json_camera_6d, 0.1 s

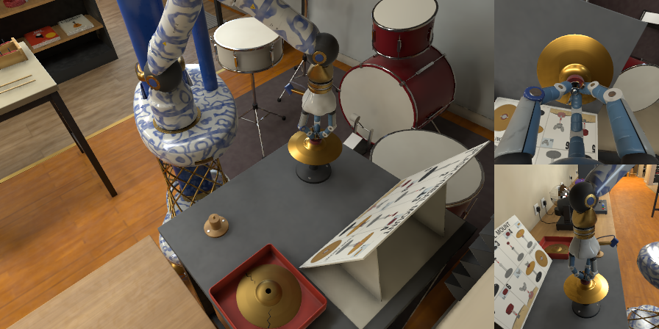R 196 -91 978, 10 68 73, 92 -35 20, 11, tips 0 -17 146, 11 6 146, -10 6 146. Base. Camera 824, -9 -68 -72
{"arm": {"position": [0.196, -0.091, 0.978], "rotation": [-0.387, -0.647, 0.657, 0.917, -0.345, 0.200], "gripper": 0.011, "thumb": [0.000, -0.017, 0.146], "index": [0.011, 0.006, 0.146], "middle": [-0.010, 0.006, 0.146]}, "base": [0.000, 0.000, 0.000]}

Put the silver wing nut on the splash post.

{"arm": {"position": [0.196, -0.091, 0.979], "rotation": [-0.387, -0.648, 0.656, 0.917, -0.344, 0.201], "gripper": 0.016, "thumb": [0.000, -0.020, 0.147], "index": [0.013, 0.008, 0.147], "middle": [-0.013, 0.007, 0.147]}, "base": [0.000, 0.000, 0.000]}
